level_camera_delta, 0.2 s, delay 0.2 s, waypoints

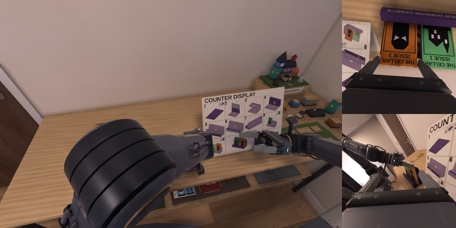R 294 489 356, -100 -1 5, 4 48 88, 110. L 58 558 396, -12 79 60, -98 -1 -19, 108. Base. Camera 1481, 0 70 72, 100 0 0

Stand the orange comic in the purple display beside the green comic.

R499500500500499500500 L501483495500500499500 B500500500
